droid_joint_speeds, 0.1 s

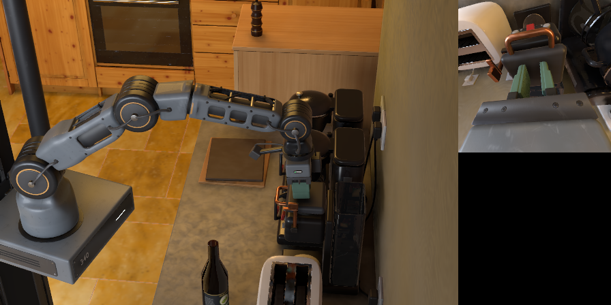R joints -18 47 54 0 73 1, 640 189 274, 10 3 -99, -29 96 0, 22. Torso joints 540. Camera 1049 -1114 1377, -33 73 -59, 92 40 -2

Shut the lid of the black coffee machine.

[0.20, 0.02, -0.30, 0.00, 0.42, -0.21, 0.77, 0.000]
